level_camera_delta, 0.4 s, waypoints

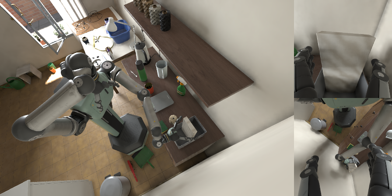R -297 549 352, 0 100 0, 33 0 94, 126, tips 0 -75 145, 23 74 147, 0 74 147, -23 74 147. L 125 972 291, 90 11 42, 42 0 -91, 126, tips 0 84 140, 23 -83 142, 0 -83 142, -23 -83 142. Camera 1983, -14 85 50, 99 17 0

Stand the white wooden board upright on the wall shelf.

R500500500 L508502503500497501492t500486505i500518505m500518505r500518505
